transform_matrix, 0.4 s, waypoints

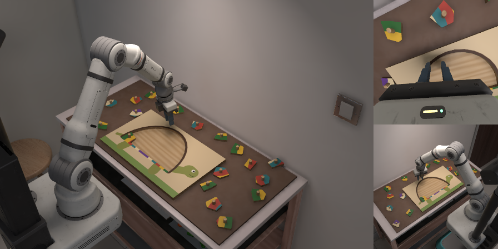R 595 117 876, 8 -3 -100, -28 -96 0, 26. Base. Camera -346 -1012 2068, 52 57 -64, 72 -70 -3
matrix: 0.958 -0.275 0.078 0.595 -0.274 -0.961 -0.025 0.117 0.082 0.003 -0.997 0.876; gripper: 0.026
base: 0.000 0.000 0.000

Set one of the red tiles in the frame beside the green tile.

matrix: 0.922 -0.388 0.006 0.706 -0.388 -0.922 -0.005 0.054 0.007 0.002 -1.000 0.871
